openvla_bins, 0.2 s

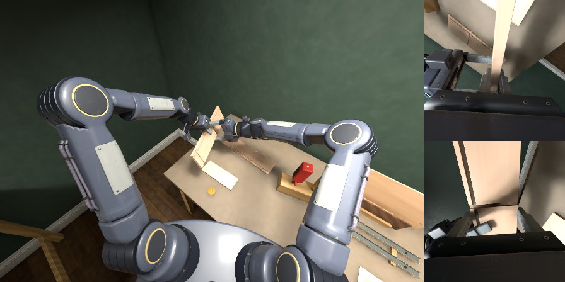R 6 -47 780, -85 3 52, 40 68 62, 90. L -19 -43 759, 49 36 79, -85 3 52, 12. Base. Camera 1582, 0 -63 -78

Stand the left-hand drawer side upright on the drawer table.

128 128 128 128 128 128 255 128 128 128 128 128 128 0 128 128 128
